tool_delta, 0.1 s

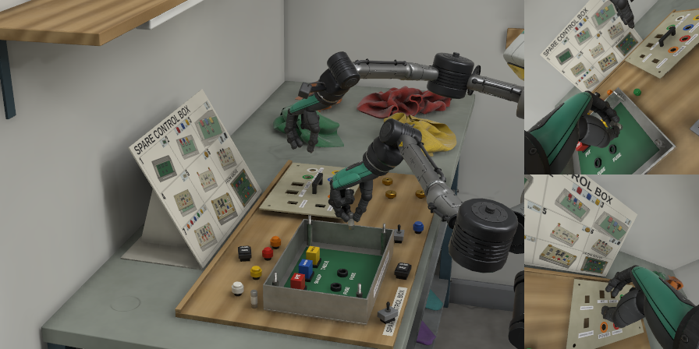R 83 712 1885, 0 100 1, -69 0 72, 26, tips 15 26 124, 24 68 125, 6 67 125, -10 40 66, -21 39 60. L 171 775 1638, 1 100 1, 88 0 -47, 4, tips 15 -37 124, 24 -56 126, 6 -55 125, -10 -41 57, -22 -41 52. Base. Camera 898, -1 38 92, 100 2 0

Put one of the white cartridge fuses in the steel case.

R500500500500500500499t500501500i500500500m500500500r500500500l500500500 L449510512500499500496t501490497i499507498m500505498r499499499l500500500 B500500500
